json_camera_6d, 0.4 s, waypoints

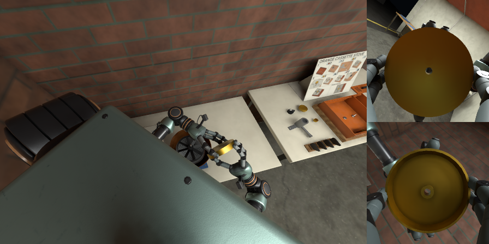R 157 115 543, -68 -72 -14, 61 -45 -66, 112, tips 0 -66 146, 12 63 147, -12 63 147. L 147 103 545, 77 55 -33, -50 20 -84, 115, tips 0 68 145, 12 -64 146, -12 -63 146. Base. Camera 916, 0 -49 -87
{"right": {"position": [0.157, 0.115, 0.543], "rotation": [-0.408, 0.536, -0.739, 0.605, -0.447, -0.659], "gripper": 0.112, "thumb": [0.000, -0.066, 0.146], "index": [0.012, 0.063, 0.147], "middle": [-0.012, 0.063, 0.147]}, "left": {"position": [0.147, 0.103, 0.545], "rotation": [0.398, -0.810, -0.431, -0.501, 0.202, -0.841], "gripper": 0.115, "thumb": [0.000, 0.068, 0.145], "index": [0.012, -0.064, 0.146], "middle": [-0.012, -0.063, 0.146]}, "base": [0.000, 0.000, 0.000]}

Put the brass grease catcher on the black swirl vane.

{"right": {"position": [0.157, 0.113, 0.543], "rotation": [-0.409, 0.537, -0.738, 0.605, -0.446, -0.660], "gripper": 0.097, "thumb": [0.000, -0.040, 0.148], "index": [0.012, 0.044, 0.149], "middle": [-0.012, 0.043, 0.149]}, "left": {"position": [0.146, 0.104, 0.545], "rotation": [0.400, -0.809, -0.431, -0.503, 0.199, -0.841], "gripper": 0.097, "thumb": [0.000, 0.044, 0.150], "index": [0.012, -0.040, 0.148], "middle": [-0.012, -0.041, 0.149]}, "base": [0.000, 0.000, -0.001]}
